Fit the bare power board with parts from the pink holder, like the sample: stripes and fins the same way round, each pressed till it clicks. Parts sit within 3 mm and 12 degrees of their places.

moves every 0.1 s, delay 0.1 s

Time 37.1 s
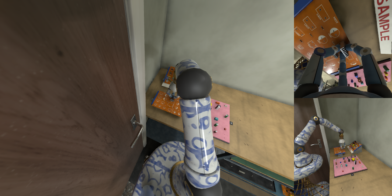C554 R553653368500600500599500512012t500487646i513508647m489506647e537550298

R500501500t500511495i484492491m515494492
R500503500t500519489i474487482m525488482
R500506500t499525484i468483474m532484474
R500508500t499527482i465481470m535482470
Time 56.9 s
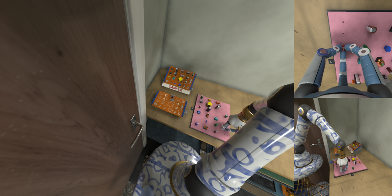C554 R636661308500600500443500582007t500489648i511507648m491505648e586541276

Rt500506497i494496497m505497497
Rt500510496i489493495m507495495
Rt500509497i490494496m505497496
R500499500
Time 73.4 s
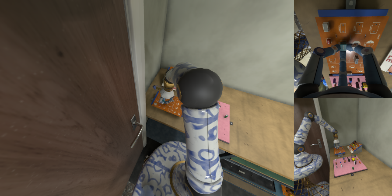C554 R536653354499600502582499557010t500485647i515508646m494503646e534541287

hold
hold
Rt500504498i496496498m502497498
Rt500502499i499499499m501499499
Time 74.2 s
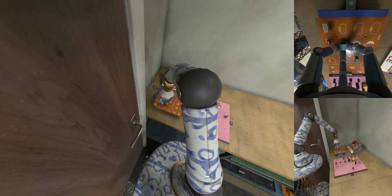C554 R536653354499600502582499557013t500484647i517510646m493504646e534542287

Rt500494500i505503500m494504500
Rt500496499m490506500
Ri502501500
Ri499500501
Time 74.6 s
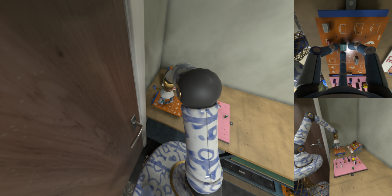C554 R536653354499600502582499557025t500479646i521512646m486508646e534542287

R501499500t500500501i498499501
R501493500
R501488501
R504489507499500500500
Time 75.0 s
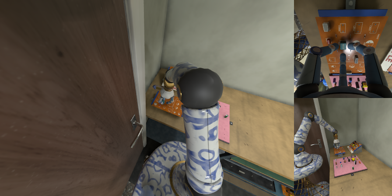C554 R536652354499600502582499557027t500479647i519511647m482510646e534541287

R508493514498500499500
R507498512
R503502506499500500500
R501507501
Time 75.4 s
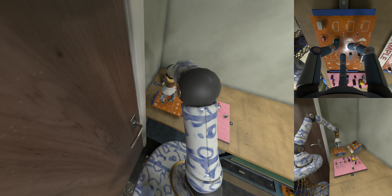C554 R539649358500600500582500557027t500479647i519511647m482511646e535543289

R501511501
R500511500
R501514501
R501513501t500497501
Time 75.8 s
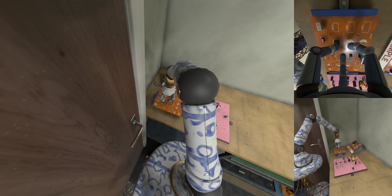C554 R538651359499600500582501557026t500481645i519511647m482511646e535544291

Rt500496502
R502512502
Rt500495504
hold
Rt500495505
R502511502t500490505i503501500m497502501
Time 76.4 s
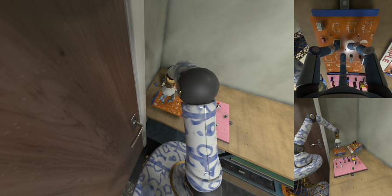C554 R538652359498600499582502557026t500481644i519511647m482511646e536544292

R502507502t500489505
R502501502t500488504m497502500
R506492501t500489504
R512483500501498498500t500490503
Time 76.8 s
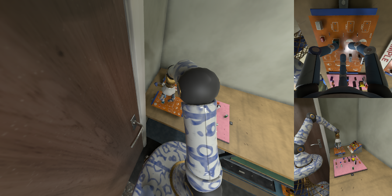C554 R539651359498600499582502557032t500477647i521512647m479512647e536544291

R528479500501495499500t500500499
R544483501500492500500t500505498
R556490502500489500500t500506497
R562494502500487500500
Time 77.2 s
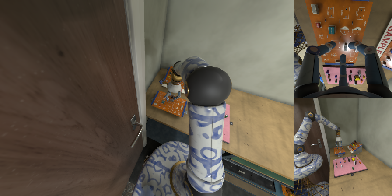C554 R550644359500600500578500562037t500471648i522512647m479513646e541541288

R563497502500486500500t500502499
R564499503500485500500
R564501503500485500500
R563504502501485500500
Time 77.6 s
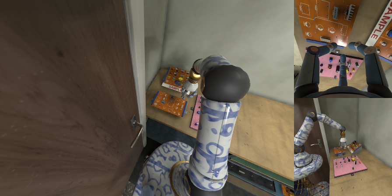C554 R576642361499600500564501577034t500475646i522512647m479513646e553543291

R562509502501486499500e528515513
R558513502500488499500
R545518502500491499500
R531520501501494500500
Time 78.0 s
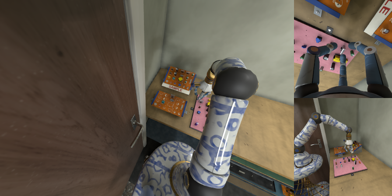C554 R605646362500600499546501589034t500475646i522512647m479513646e568551298

R516517500501497500500
R506512500
R501507500
hold
